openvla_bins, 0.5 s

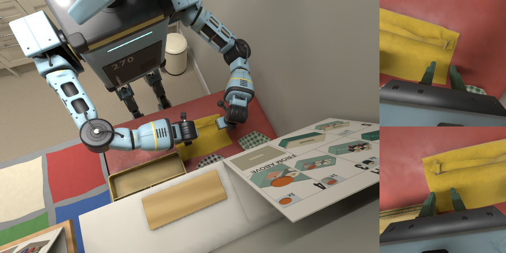R -28 60 920, -9 20 98, 93 -33 15, 37. L 172 -5 951, -9 21 97, 94 -31 15, 34. Base. Camera 964, 4 -33 -94

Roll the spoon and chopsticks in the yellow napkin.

144 180 131 104 136 124 85 146 179 131 102 136 124 80 128 128 128
